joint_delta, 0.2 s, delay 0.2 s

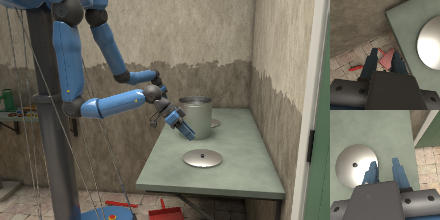R joints 5 -8 113 0 -63 0, 531 -252 170, 67 -6 -74, -8 -100 0, 30. L joints 56 20 70 5 -66 -11, 407 675 77, 28 29 -91, 72 -69 0, 30. Torso joints 769. Base. Camera 452 -1313 584, -2 96 -28, 100 1 -3

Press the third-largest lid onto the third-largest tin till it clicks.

R501497504501500500500 L502498504501498499500 B551501425
